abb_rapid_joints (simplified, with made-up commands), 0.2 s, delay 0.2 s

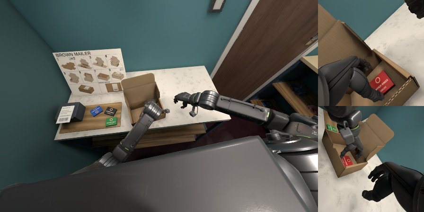R joints 15 66 -45 127 34 -41 28, 418 -195 125, 11 8 -99, 83 54 14, 33, tips 13 17 104, 18 62 105, 4 62 105, -10 62 102, -24 64 92. L joints 12 -1 -46 97 -21 -79 47, 454 -41 58, 4 0 -100, -100 -1 -4, 68, tips 13 1 105, 18 -79 105, 3 -80 105, -11 -80 103, -24 -80 90. Torso joints 815. Base. Camera 119 -15 669, 49 -10 -86, -19 -98 0
T_ROB_R: MoveAbsJ [14.7,65.9,-45.4,126.8,34.2,-41.0,28.4], v10, fine, tool0;
T_ROB_R: g_MoveTo 32.8;
T_ROB_R: Set_thumb [12.7,16.7,104.5];
T_ROB_R: Set_index [18.1,62.4,105.0];
T_ROB_R: Set_middle [3.7,61.8,105.1];
T_ROB_R: Set_ring [-10.4,62.3,101.8];
T_ROB_R: Set_little [-23.5,64.2,92.1];
T_ROB_L: MoveAbsJ [11.7,-1.0,-46.4,97.3,-21.1,-78.8,47.4], v10, fine, tool0;
T_ROB_L: g_MoveTo 68.0;
T_ROB_L: Set_thumb [12.7,0.9,104.5];
T_ROB_L: Set_index [17.8,-79.2,105.4];
T_ROB_L: Set_middle [3.3,-80.2,105.5];
T_ROB_L: Set_ring [-10.7,-79.9,102.6];
T_ROB_L: Set_little [-23.7,-80.3,89.7];
Set_torso [814.9];
Set_base [0.0,0.0,0.0];

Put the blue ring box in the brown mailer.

T_ROB_R: MoveAbsJ [14.8,65.8,-45.4,126.9,34.2,-41.2,28.4], v10, fine, tool0;
T_ROB_R: g_MoveTo 32.5;
T_ROB_R: Set_thumb [12.9,16.7,104.5];
T_ROB_R: Set_index [17.9,62.2,104.8];
T_ROB_R: Set_middle [3.7,61.9,105.0];
T_ROB_R: Set_ring [-10.4,62.4,101.8];
T_ROB_R: Set_little [-23.5,64.4,92.1];
T_ROB_L: MoveAbsJ [-0.8,5.3,-46.4,121.8,-28.6,-79.6,38.8], v500, fine, tool0;
T_ROB_L: g_MoveTo 67.8;
T_ROB_L: Set_thumb [12.8,0.9,104.5];
T_ROB_L: Set_index [17.8,-79.3,105.4];
T_ROB_L: Set_middle [3.3,-80.2,105.6];
T_ROB_L: Set_ring [-10.6,-80.9,102.5];
T_ROB_L: Set_little [-23.6,-80.3,89.7];
Set_base [0.1,-0.1,0.0];
